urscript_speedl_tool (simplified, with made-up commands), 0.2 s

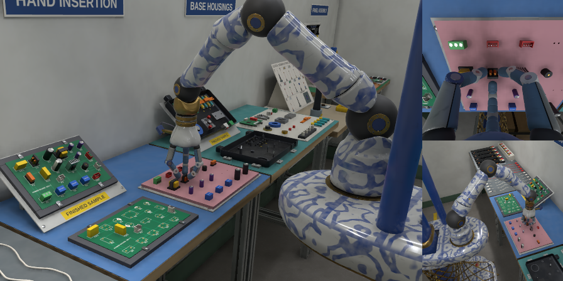R -52 482 1153, 0 100 0, 87 0 49, 24, tips 0 -20 146, 17 10 147, -17 10 147. Base. Camera 510, 2 31 95, 100 -5 0

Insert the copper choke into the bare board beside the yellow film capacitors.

speedl(in_tool([0.002, 0.000, 0.024, 0.00, 0.00, 0.00]), a=5)
rq_move(227)
set_thumb([0.000, 0.010, 0.000])
set_index([-0.005, -0.005, 0.000])
set_middle([0.005, -0.003, 0.000])
set_base([0.000, 0.000, 0.00])
